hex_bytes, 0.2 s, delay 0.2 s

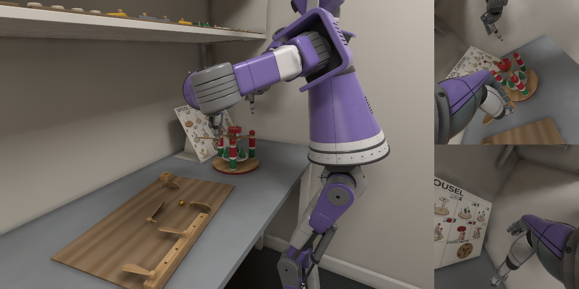R 163 249 1327, -5 91 42, -12 -42 90, 96, tips 15 -12 123, 21 106 124, 4 106 125, -13 107 122. L -10 293 940, 1 100 -1, -23 -1 -97, 1, tips 15 -34 124, 17 -56 126, 7 -45 63, -11 -43 56. Base. Camera 501, -1 33 94, 100 4 0

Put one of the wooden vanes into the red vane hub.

8008008008008008000008008008008008008008008008008008008008205B67818137E47BCFF781A7FC803800800800800800800800800800800800800
